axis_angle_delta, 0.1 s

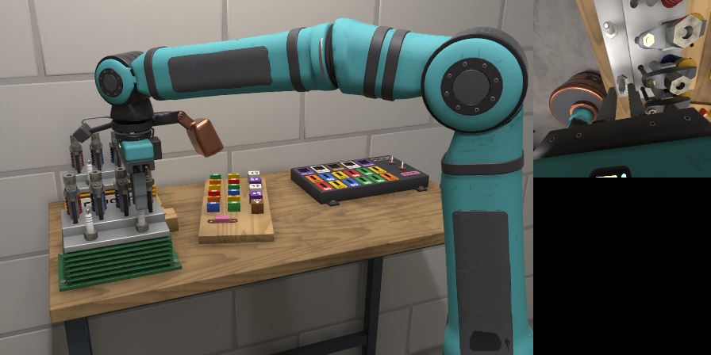R 571 371 148, 0 0 -100, 99 -12 0, 20. Base. Camera -335 613 531, 82 -46 -35, -49 -87 0

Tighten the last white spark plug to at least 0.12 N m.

position: -0.1 0.0 5.0; gripper: 6.0
base: 0.0 0.0 0.0
